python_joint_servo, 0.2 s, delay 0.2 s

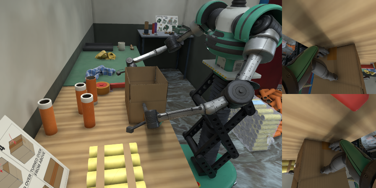R joints 39 34 -47 54 108 -88 103, 457 -143 74, -1 100 -2, -46 -2 -89, 83, tips 15 -2 125, 21 97 126, 3 97 125, -13 99 122, -28 99 105. L joints 34 32 -37 57 101 -90 105, 453 137 75, 1 -100 0, 46 0 89, 88, tips 16 3 125, 21 -97 126, 4 -101 125, -12 -99 122, -27 -96 106. Torso joints 364. Base. Camera 641 912 599, -16 -87 -47, -99 17 4
right.servo_j([0.680, 0.594, -0.827, 0.948, 1.881, -1.528, 1.795])
right.gripper.move(0.083)
right.move_thumb(0.015, -0.002, 0.125)
right.move_index(0.021, 0.097, 0.126)
right.move_middle(0.003, 0.097, 0.125)
right.move_ring(-0.013, 0.099, 0.122)
right.move_little(-0.028, 0.099, 0.105)
left.servo_j([0.585, 0.554, -0.648, 1.002, 1.756, -1.566, 1.833])
left.gripper.move(0.088)
left.move_thumb(0.016, 0.003, 0.125)
left.move_index(0.021, -0.097, 0.126)
left.move_middle(0.004, -0.101, 0.125)
left.move_ring(-0.012, -0.099, 0.122)
left.move_little(-0.027, -0.096, 0.106)
torso.move(0.364)
base.move(0.000, 0.000, 0.000)

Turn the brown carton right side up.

right.servo_j([0.689, 0.566, -0.832, 0.903, 1.882, -1.536, 1.786])
right.gripper.move(0.086)
right.move_thumb(0.015, -0.004, 0.125)
right.move_index(0.021, 0.098, 0.126)
right.move_middle(0.004, 0.097, 0.125)
right.move_little(-0.027, 0.099, 0.105)
left.servo_j([0.600, 0.528, -0.655, 0.959, 1.757, -1.574, 1.830])
left.gripper.move(0.085)
left.move_thumb(0.015, 0.003, 0.125)
left.move_middle(0.004, -0.097, 0.125)
left.move_ring(-0.012, -0.099, 0.121)
left.move_little(-0.028, -0.099, 0.105)
